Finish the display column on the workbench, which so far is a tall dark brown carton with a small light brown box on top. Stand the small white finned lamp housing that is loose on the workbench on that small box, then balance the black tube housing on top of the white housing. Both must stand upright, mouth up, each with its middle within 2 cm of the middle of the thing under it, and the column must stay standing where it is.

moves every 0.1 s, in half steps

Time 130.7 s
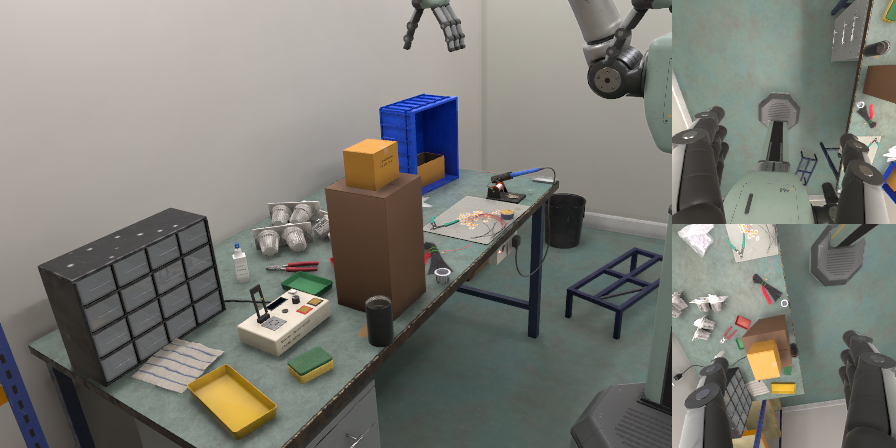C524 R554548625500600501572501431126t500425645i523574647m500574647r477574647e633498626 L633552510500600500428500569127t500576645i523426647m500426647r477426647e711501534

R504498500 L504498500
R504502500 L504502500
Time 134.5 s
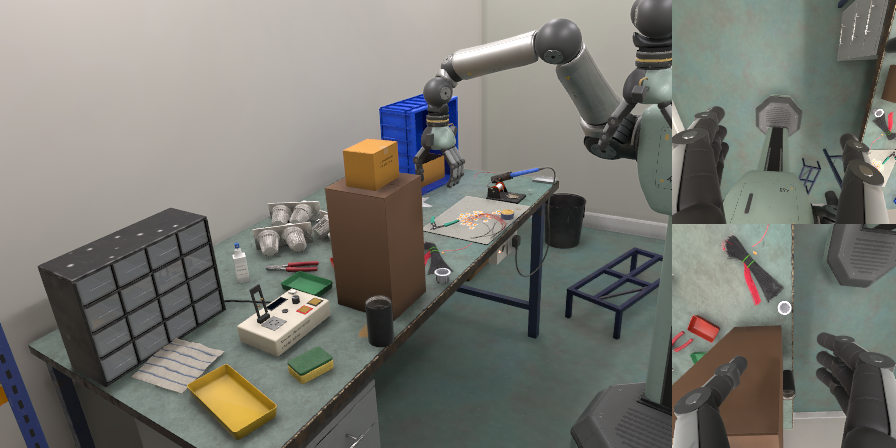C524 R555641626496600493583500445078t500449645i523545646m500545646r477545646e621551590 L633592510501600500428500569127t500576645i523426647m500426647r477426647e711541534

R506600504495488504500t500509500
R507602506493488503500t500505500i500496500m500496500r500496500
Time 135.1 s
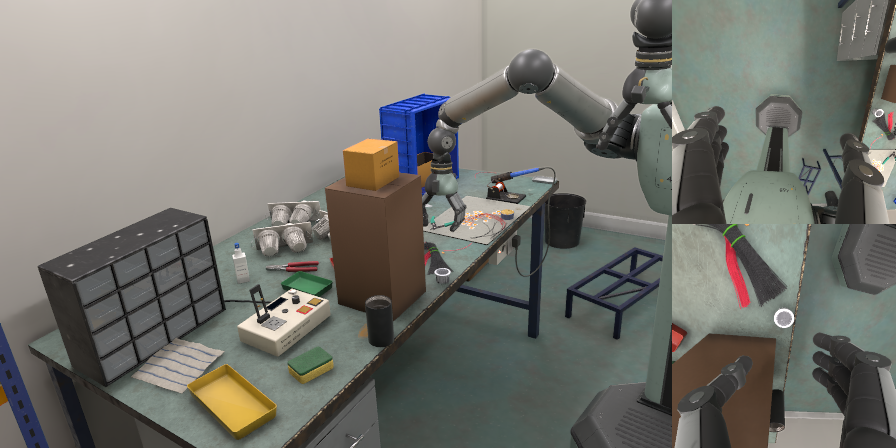C524 R557676627494599486590499456069t500454645i523541646m500541646r477541646e606566589 L633592510501600500428500569127t500576645i523426647m500426647r477426647e711541534

R508594503497494503500t500501500i500501500m500501500r500501500
R507588501497494503500t500501500i500501500m500501500r500501500
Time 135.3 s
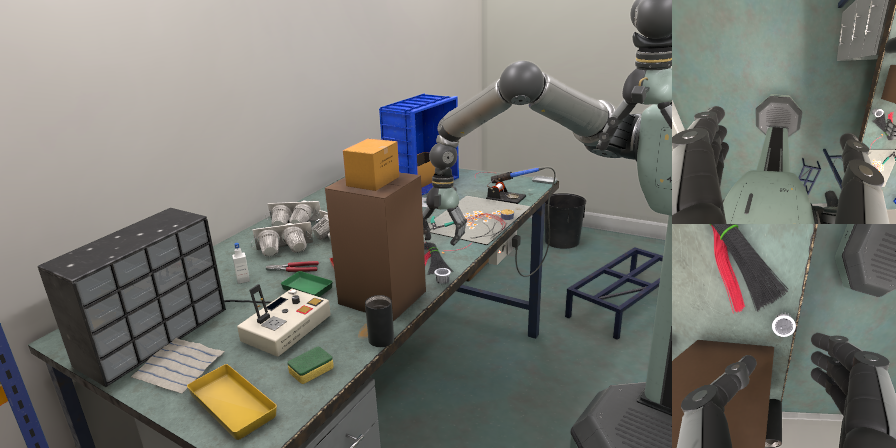C524 R557684627493599485590500457063t500458645i523539646m500539646r477539646e601572590 L633592510501600500428500569127t500576645i523426647m500426647r477426647e711541534

R504572500
R502558499
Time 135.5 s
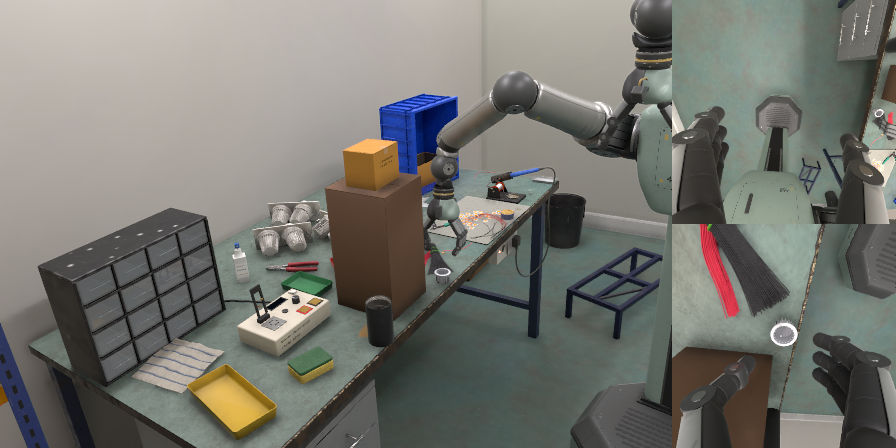C524 R557694627493599485591500459066t500457645i523541646m500541646r477541646e597577590 L633592510501600500428500569127t500576645i523426647m500426647r477426647e711541534

R503540497
R504526498
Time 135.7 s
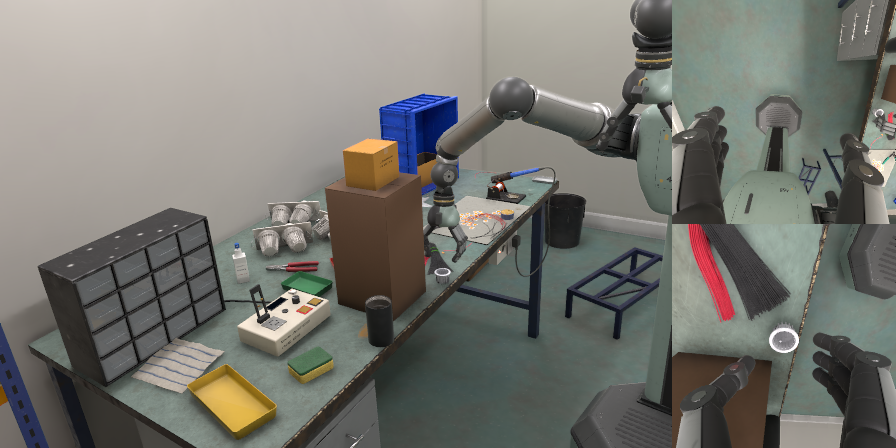C524 R557698627493599484591500459066t500457645i523541646m500541646r477541646e595580591 L633592510501600500428500569127t500576645i523426647m500426647r477426647e711541534

hold
R503502501
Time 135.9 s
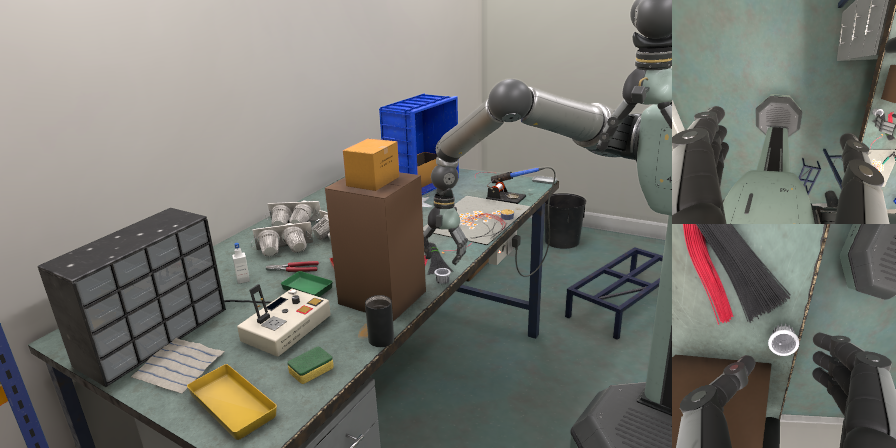C524 R557699627493599484591500459066t500457645i523541646m500541646r477541646e595581591 L633592510501600500428500569127t500576645i523426647m500426647r477426647e711541534

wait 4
R504496498
R504494498
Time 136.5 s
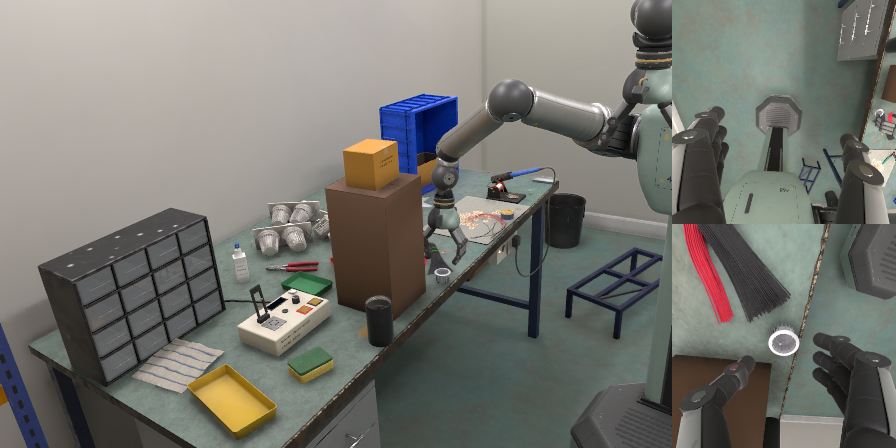C524 R557699627493599485591500459066t500457645i523541646m500541646r477541646e595581591 L633592510501600500428500569127t500576645i523426647m500426647r477426647e711541534

hold
hold
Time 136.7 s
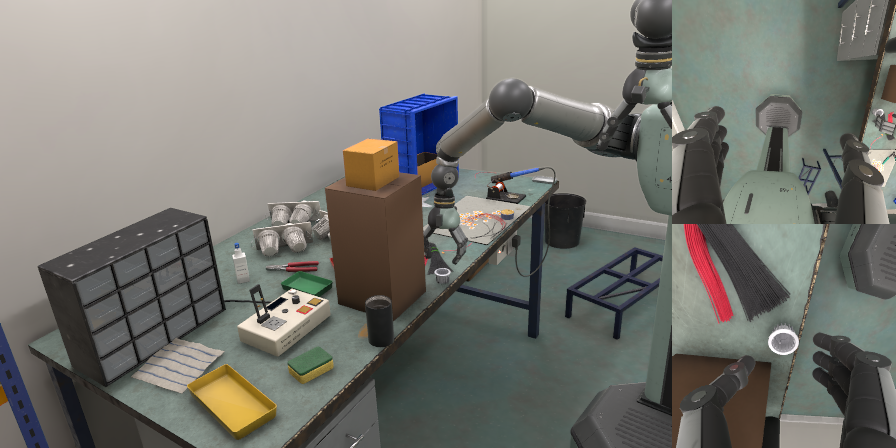C524 R557699627493599485591500459066t500457645i523541646m500541646r477541646e595581590 L633592510501600500428500569127t500576645i523426647m500426647r477426647e711541534

hold
R502508499
